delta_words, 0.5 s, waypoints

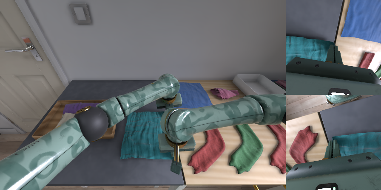R 122 468 181, 13 99 2, -99 13 -1, 2. L 135 464 391, 20 96 20, 98 -20 -2, 2. Base. Head 0 42. Camera 500, 0 67 74, 100 0 0

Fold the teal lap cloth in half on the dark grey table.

R right 4 down 12 tipaway 0 close 1 L right 2 down 12 near 1 tipaway 1 tipright 1 close 2 B500500500
